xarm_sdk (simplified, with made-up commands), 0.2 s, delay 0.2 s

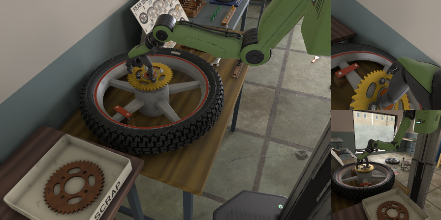R 578 -238 175, 0 -1 -100, 97 -23 0, 47, tips 15 7 125, 15 94 125, 6 43 74, -10 40 66. Base. Camera 287 535 777, 19 -69 -70, -98 -21 -6
arm.set_servo_cartesian([578.1, -238.4, 175.4, -179.9, 0.4, 76.7])
arm.set_gripper_position(414)
arm.move_thumb(14.6, 6.6, 124.9)
arm.move_index(14.8, 93.7, 125.1)
arm.move_middle(6.1, 43.2, 74.0)
arm.move_ring(-10.0, 40.0, 66.0)
base.move(0.0, 0.0, 0.0)

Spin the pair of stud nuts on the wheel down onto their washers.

arm.set_servo_cartesian([561.2, -229.7, 175.3, -179.8, -0.2, 76.7])
arm.set_gripper_position(481)
arm.move_thumb(12.1, -0.4, 124.0)
arm.move_index(14.9, 93.6, 125.1)
arm.move_middle(6.1, 43.2, 74.1)
arm.move_ring(-9.9, 39.8, 65.6)
